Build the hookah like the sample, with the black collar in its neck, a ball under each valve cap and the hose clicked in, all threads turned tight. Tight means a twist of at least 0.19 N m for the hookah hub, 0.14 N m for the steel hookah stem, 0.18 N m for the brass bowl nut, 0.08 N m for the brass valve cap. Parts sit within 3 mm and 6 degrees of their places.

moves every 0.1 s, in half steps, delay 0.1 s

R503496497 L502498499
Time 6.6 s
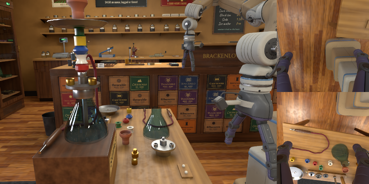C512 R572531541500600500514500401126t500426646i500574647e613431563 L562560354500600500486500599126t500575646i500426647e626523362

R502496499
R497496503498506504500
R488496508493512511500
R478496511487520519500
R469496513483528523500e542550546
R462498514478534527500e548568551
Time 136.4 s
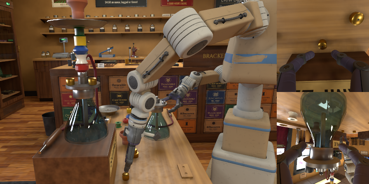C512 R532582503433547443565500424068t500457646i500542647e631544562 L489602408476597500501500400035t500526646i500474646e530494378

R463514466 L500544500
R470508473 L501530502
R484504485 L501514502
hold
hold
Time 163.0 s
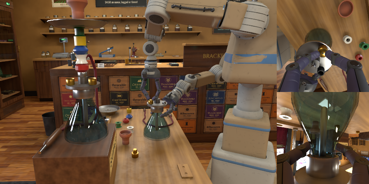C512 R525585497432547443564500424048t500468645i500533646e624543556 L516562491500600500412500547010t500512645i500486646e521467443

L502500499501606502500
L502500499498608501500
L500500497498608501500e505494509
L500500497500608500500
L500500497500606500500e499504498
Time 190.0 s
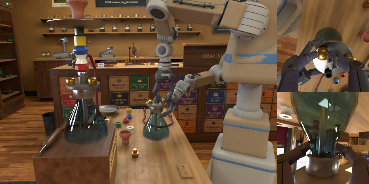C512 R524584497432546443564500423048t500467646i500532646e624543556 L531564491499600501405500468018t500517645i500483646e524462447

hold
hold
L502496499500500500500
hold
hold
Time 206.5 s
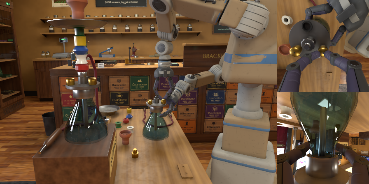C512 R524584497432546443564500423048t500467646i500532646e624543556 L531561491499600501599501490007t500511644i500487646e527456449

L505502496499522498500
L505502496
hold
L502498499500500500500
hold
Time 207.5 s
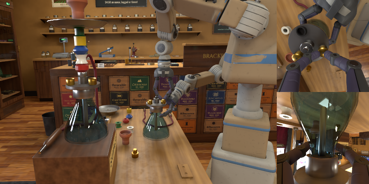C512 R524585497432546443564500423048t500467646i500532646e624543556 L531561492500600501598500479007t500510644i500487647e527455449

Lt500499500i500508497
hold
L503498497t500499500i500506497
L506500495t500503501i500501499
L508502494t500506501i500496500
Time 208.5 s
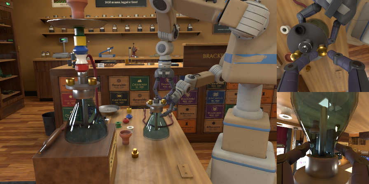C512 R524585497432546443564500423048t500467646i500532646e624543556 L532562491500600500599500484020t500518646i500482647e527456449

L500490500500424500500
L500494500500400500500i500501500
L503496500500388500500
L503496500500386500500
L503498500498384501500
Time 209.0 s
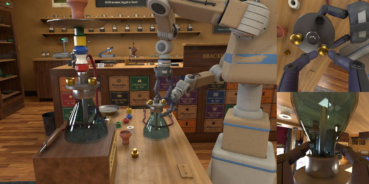C512 R524585497432546443564500424048t500467646i500532646e624543556 L532560491501600500577499563019t500518646i500482647e524459446

L502498499498382501500e494518500
L502498499500384500500
L503498500501384502500
L502498499500384500500
L502498499500382500500
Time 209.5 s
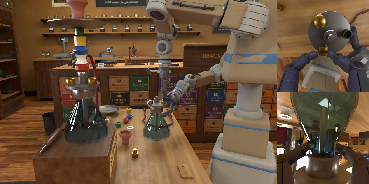C512 R524585496432546443565500424048t500467646i500532646e624543556 L532560491500600500485500599019t500518646i500482647e522465445

L502498499500382500500e497516500
L503498500500386500500
L503496500500382500500
L503498500500382500500e501504504
L503498500500382500500
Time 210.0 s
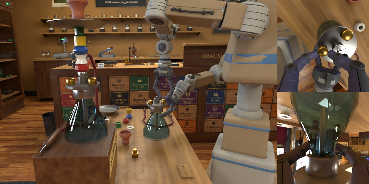C512 R524585496432546443565500424048t500467646i500532646e624543556 L532561491500600500407500536019t500518646i500482647e521468444

L503498500500384500500e504490505
L503498497500384500500
L502496499500384500500e500500500
L502496499500384500500e500498500
L503498500500382500500
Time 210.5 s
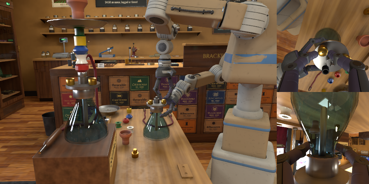C512 R524585496432546443565500424048t500467646i500532646e624543556 L532560491500600500415500447019t500518646i500482647e521467444

L503498500500380500500e501504504
L502498499500380500500e500496500
L502498499500384500500
L503498497500384500500e500500500
L503500500500386500500
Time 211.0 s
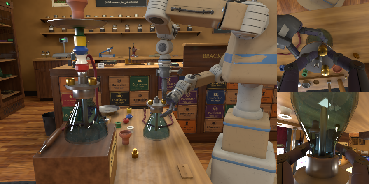C512 R524585496432546443565500424048t500467646i500532646e624543556 L532561491500600500516500401019t500518646i500482647e521468444

L503502500500396500500e498510501
L502504499500426500500
L502500499500464500500
hold
hold
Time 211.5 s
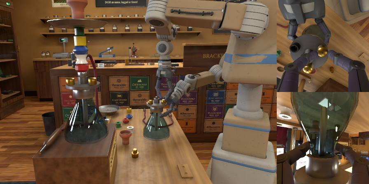C512 R524585496432546443565500424048t500467646i500532646e624543556 L532561491500600500564500423019t500518646i500482647e521469444

Li500502500
L503500500501502502500t500496500i500505500
Li500505500
L502500499500502500500t500496500i500502500
L502500499500508500500t500496500i500500499
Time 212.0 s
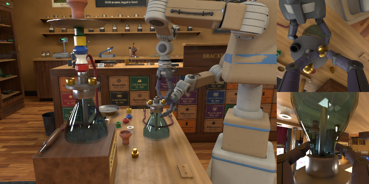C512 R524585496432546443565500424048t500467646i500532646e624543556 L532562491500600500563500423013t500515646i500485647e521469444

L502500499500528500500t500498499i500506498
L502500499500554500500t500496498i500511496
L502500499500580500500
L504498499500598500500i500510497e505482506
L504498499500608500500
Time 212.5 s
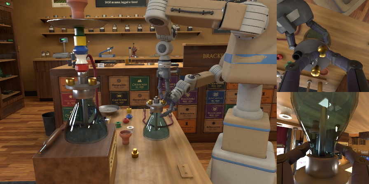C512 R524585497432546443564500423048t500467646i500532646e624543556 L531562491500600500517500401011t500513645i500486646e521467444

L504500499500610500500
L505500496500608500500t500497499e508486509
L503500495498610501500t500496499i500510496
L503500497498610501500t500495498i500511495
L503500497498610501500t500495498i500513495e509482511
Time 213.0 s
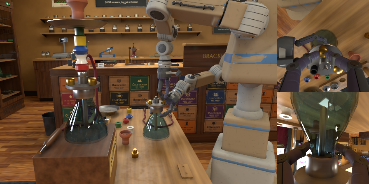C512 R524585497432546443564500423048t500467646i500532646e624543556 L532562491500600500427500431008t500512645i500487646e523463446

L503500497500608500500
L502500496500608500500
L502500496500608500500
L502500499498608501500
L502500499498610501500
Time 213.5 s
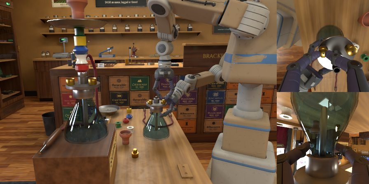C512 R524585497432546443564500423048t500467646i500532646e624543556 L532562491500600500402500520008t500513645i500488646e525458447

L502500499500610500500
L502500499500608500500e500506503
L503500500500608500500
L503500500500610500500e500504503
L504500499500610500500e498506501
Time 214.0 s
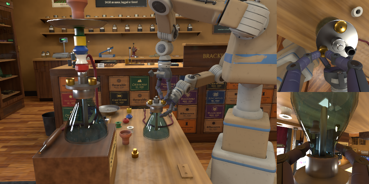C512 R524585497432546443564500423048t500467646i500532646e624543556 L531562491500600500462500592008t500513645i500488646e526457448

L506500500500606500500
L506500500500610500500e498508501
L507500499500610500500
L507500499500610500500e498506501
L507500499500608500500
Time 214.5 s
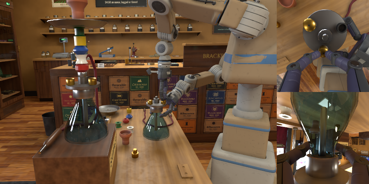C512 R524584496432546443565500424048t500467646i500532646e624543556 L531562491499600501554500584008t500512645i500488646e526457448

L506500500499608498500e500502503
L506502500498608501500t500498500i500508497e497510503
L506502500498608501500
L507502499500604500500
L504502499499592498500
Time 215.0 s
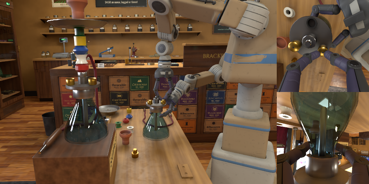C512 R524584497432546443564500423048t500467646i500532646e624542556 L531562491499600500599501515007t500510644i500486647e526457448

L504502499499558498500
hold
L506502498500504500500
hold
hold
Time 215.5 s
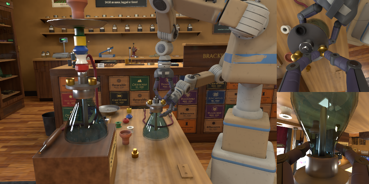C512 R524584497432546443564500423048t500467646i500532646e624543556 L531562491499600500598501480007t500510644i500486647e527455449

L502498499500500500500
hold
hold
Li500508497
L502498499
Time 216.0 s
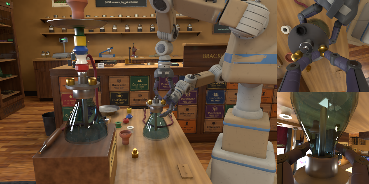C512 R524584497432546443564500423048t500467646i500532646e624543556 L531562491500600500598501480007t500511645i500487647e527455449

hold
hold
hold
Lt500499499
L504498499t500500499i500505497
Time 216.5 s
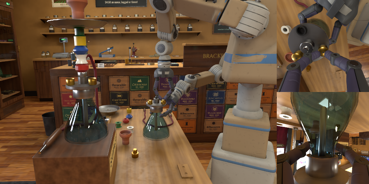C512 R524584497432546443564500423048t500467646i500532646e624543556 L531562491500600500598500480007t500511645i500487647e527455449

L506500498t500505501i500498499
L506502498t500510502i500491500
L506500498t500512502i500490501
Li500490501
Li500495500
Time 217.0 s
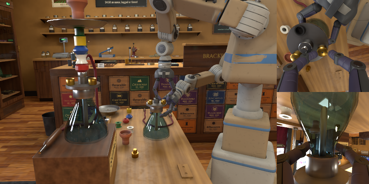C512 R524585497432546443564500423048t500467646i500532646e624543556 L532562491500600500598500480025t500522646i500480647e527456449

Li500496500
L500496500500500500500i500495501
L501492502
L501484502i500494501
L501482502500484500500i500493501
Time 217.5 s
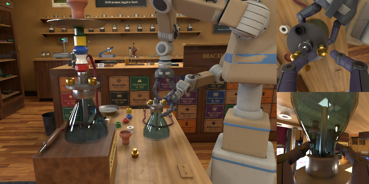C512 R524585496432546443565500424048t500467646i500532646e624543556 L532561491500600500598500480030t500524646i500477647e527455449

L500486500500462500500i500498500
L500490500500436500500i500501500
L502494499500414500500
L502496499500402500500i500502500
L502498499500398500500
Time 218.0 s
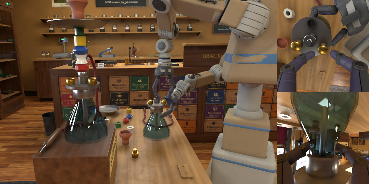C512 R524585496432546443565500424048t500467646i500532646e624543556 L532559491500600500592500539031t500524646i500476647e525457447

L503498500500398500500
L504498499500396500500
L502498499500398500500e495512497
L502498499500400500500
L503498500500404500500
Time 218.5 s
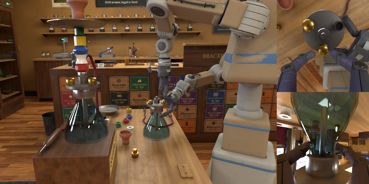C512 R524584496432546443565500424048t500467646i500532646e624542556 L531559491500600500535500594030t500524646i500477647e523460445

L503498500500408500500
L503510500500432500500
L502528499498466501500
L502532499
L503518500
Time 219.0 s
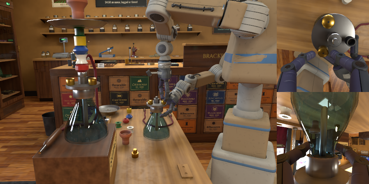C512 R524585496432546443565500424048t500467646i500532646e624542556 L532563491500600500479500598030t500524646i500477647e522465445

L503506500
hold
hold
Lt500498500i500501500
Lt500495500i500505500
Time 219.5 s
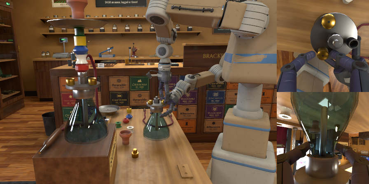C512 R524585496432546443565500424048t500467646i500532646e624542556 L532565491500600500479500598030t500523646i500477647e522467446

L503498497501502502500t500495500
Lt500495500i500505500
L502498499500504500500t500499500i500505500
L502496499500506500500t500493498i500509497
L502498499500508500500t500481492i500526488
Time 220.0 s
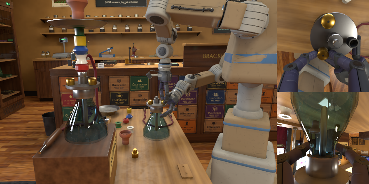C512 R524585496432546443564500424048t500467646i500532646e624542556 L532565491500600500482500598021t500520647i500482647e522467446

L503498500500516500500t500471485i500538477
L503498500500528500500t500473486i500536479
L502496499500538500500
L503496497500542500500
L503496497500538500500t500474487i500536479
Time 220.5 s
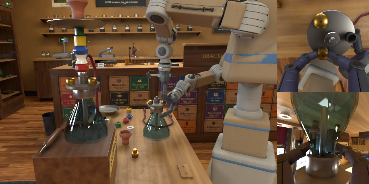C512 R524585496432546443564500424048t500467646i500532646e624542556 L532565491500600500508500600018t500517646i500483646e522466446

L502496499500534500500
L502496499500530500500
L502496499500530500500
L502496499500528500500
L502496499500528500500
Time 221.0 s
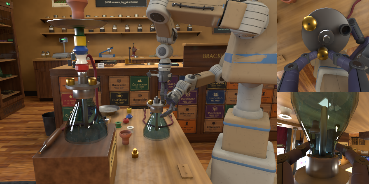C512 R524585496432546443564500424048t500467646i500532646e624542556 L532565491500600500535500594017t500517646i500483646e523465447

L502496499500528500500e505490506
L502496499501528502500
L502496499501528502500
L502496499500530500500
L502496499500530500500
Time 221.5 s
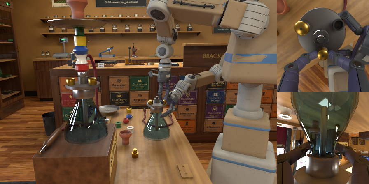C512 R524585496432546443564500424048t500467646i500532646e624543556 L532565491500600500558500581017t500517646i500483646e524463447

L502496499500530500500
L502496499500528500500
L502496499500528500500
L502496499500528500500
L502496499500530500500
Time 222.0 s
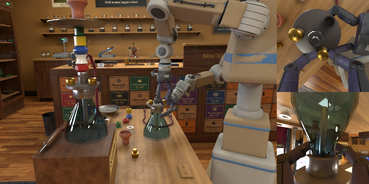C512 R525585496432546443564500424048t500467646i500532646e624543556 L532565491500600500577500564017t500517646i500483646e524462448

L500496500500530500500
L502496499500530500500
L502496499500528500500
L500496500500528500500
L500496500501528502500
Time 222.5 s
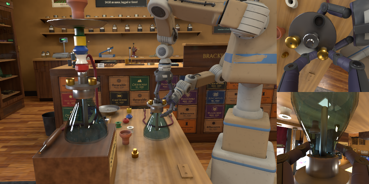C512 R525585496432546443565500424048t500467646i500532646e624542556 L532565491500600500591500541017t500517646i500483646e525461449

L502496499501526502500
L502496499500518500500
hold
hold
Lt500480491i500529486
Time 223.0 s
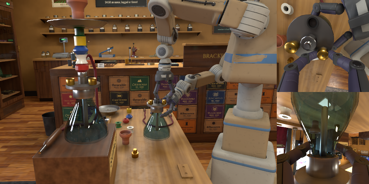C512 R525584496432546443564500424048t500467646i500533646e624542556 L532565491500600500596500529018t500517646i500483646e525460449

Lt500493498i500511497
Lt500501500i500499500
Lt500503500i500497500
L503496500t500504499i500496499
hold
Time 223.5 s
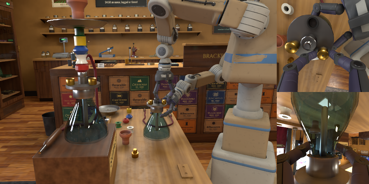C512 R524585496432546443565500424048t500467646i500532646e624542556 L532565491500600500596500529024t500521646i500480646e525460449

Lt500501500
L502498499t500501500i500499500
Li500499501
Li500499501
L502496499500496500500t500501501
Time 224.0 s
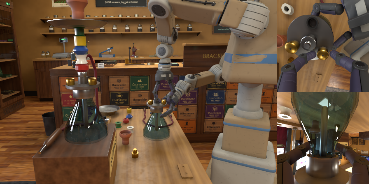C512 R524584496432546443565500424048t500467646i500532646e624542556 L532565491500600500596500529029t500523645i500478646e525460449

L502498499500472500500
L503498500500442500500
L503498500500410500500
L502498499500392500500e495516497
L502498499500382500500
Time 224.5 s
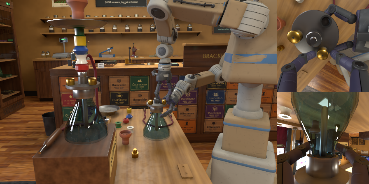C512 R524584496432546443565500424048t500467646i500532646e624542556 L532565491500600500564500577030t500524646i500477647e524463447

L502496499500382500500
L502498499500386500500
L502498499500400500500
L504498499500438500500
L503498500500476500500
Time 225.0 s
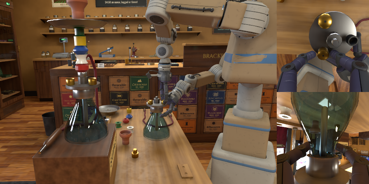C512 R524584496432546443565500424048t500467646i500532646e624542556 L532565491500600501481499598030t500524646i500477647e522468445

hold
hold
L503496500498502501500t500494500i500505500
hold
L502498499500504500500t500494500i500505500
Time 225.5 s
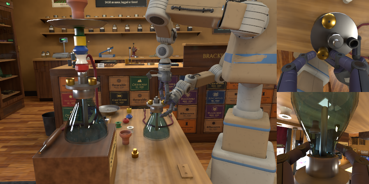C512 R524584496432546443565500424048t500467646i500532646e624542556 L532565491500600500480500598023t500520647i500480647e522468446

L502498499t500498500
L502498499500504500500t500486494i500520492
L502498499501508502500t500474487i500535481
L502498499501516502500t500470484i500540476
L502496499500524500500t500473486i500537478
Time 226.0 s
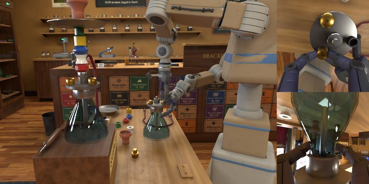C512 R524584496432546443564500424048t500467646i500532647e624542556 L532565491500600501486499599018t500517646i500483646e522467446

L500496497498528501500i500537479
L499496498498530501500t500474487
L499496498500530500500
L500496500500528500500
L502496499500522500500
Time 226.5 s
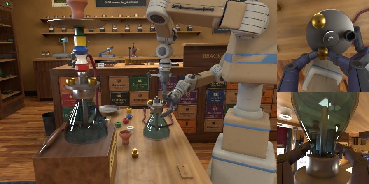C512 R524584497432546443564500423048t500467646i500533647e624543556 L532565491500600500511500599018t500517646i500483646e522466446

L502496499501516502500e504492505
L502496499501512502500
L502496499500510500500
L502496499500510500500
L502496499500510500500
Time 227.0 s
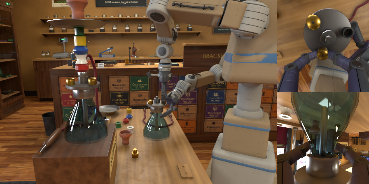C512 R524584496432546443564500423048t500468646i500533647e624542556 L532565491500600500522500598017t500517646i500483646e523465447

L502496499500512500500
L502496499500510500500
L502496499500510500500i500536480
L503496500500510500500
R502498499500500500500 L502498499500498500500
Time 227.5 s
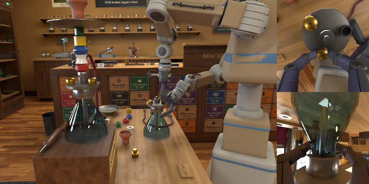C512 R524584496432546443564500423048t500468646i500533647e624542556 L532565491500600500530500595017t500517646i500483646e523465447

hold
hold
hold
hold
L502496499500502500500
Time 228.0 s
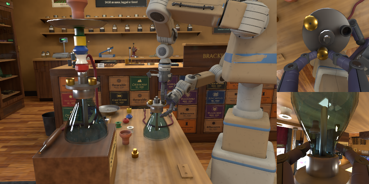C512 R524584496432546443564500423048t500467646i500532647e624542556 L532565491500600500528500596017t500517646i500483646e523465447

L502496499500504500500
hold
L502498499501504502500
hold
L502496499500502500500t500475488
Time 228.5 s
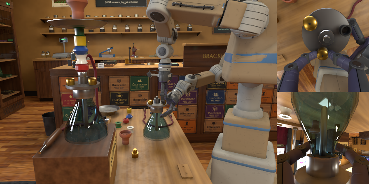C512 R524584496432546443564500423048t500468646i500533647e624542556 L532565491499600500530500595017t500517646i500483646e523465447

hold
hold
Lt500481492i500528487
Lt500493498i500510497
Lt500501500i500499500
